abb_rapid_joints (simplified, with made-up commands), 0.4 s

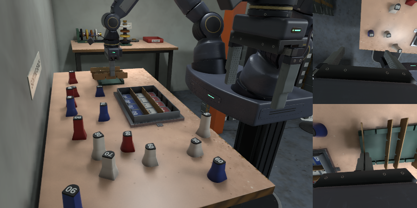R joints 10 36 -6 101 -25 40 4, 461 -317 53, 1 0 -100, -1 -100 0, 1. L joints -1 2 -25 107 -20 65 -17, 341 399 229, 0 0 -100, 0 -100 0, 110. Torso joints 436. Base. Camera 643 700 364, -34 -85 -41, -93 35 5
T_ROB_R: MoveAbsJ [10.1,35.8,-6.2,100.9,-24.8,40.4,4.2], v10, fine, tool0;
T_ROB_R: g_MoveTo 1.2;
T_ROB_L: MoveAbsJ [-1.3,1.6,-25.5,106.5,-19.5,64.9,-16.9], v10, fine, tool0;
T_ROB_L: g_MoveTo 110.0;
Set_torso [436.5];
Set_base [0.0,0.0,0.0];

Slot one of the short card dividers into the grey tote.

T_ROB_R: MoveAbsJ [2.2,33.3,-6.6,105.4,-25.4,41.2,12.1], v150, fine, tool0;
T_ROB_R: g_MoveTo 0.2;
